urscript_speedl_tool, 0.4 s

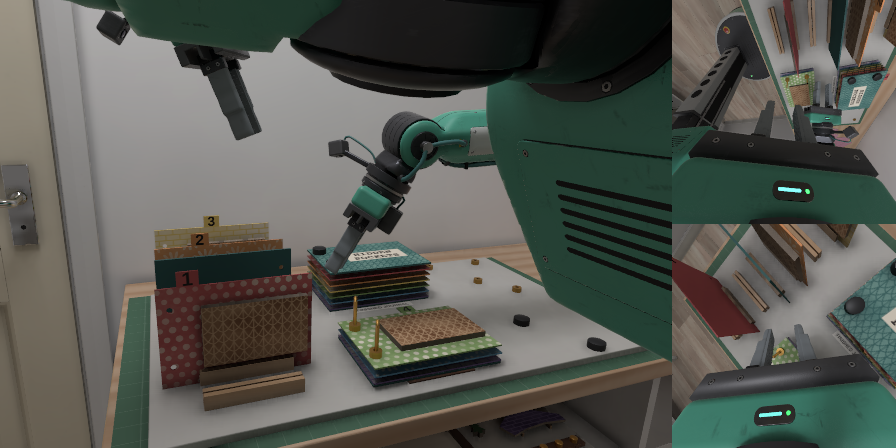R 7 240 679, -49 87 -3, 21 16 97, 31. L -101 36 551, 37 93 -2, 7 -1 100, 28. Base. Camera 1211, 1 26 97, 100 -2 0

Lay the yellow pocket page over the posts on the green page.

speedl(in_tool([0.106, 0.142, 0.019, 0.27, 0.49, -0.45]), a=5) # right
rq_move(183) # right
speedl(in_tool([0.000, 0.000, 0.000, 0.00, 0.00, 0.00]), a=5) # left
rq_move(190) # left
set_base([0.000, 0.000, 0.000])
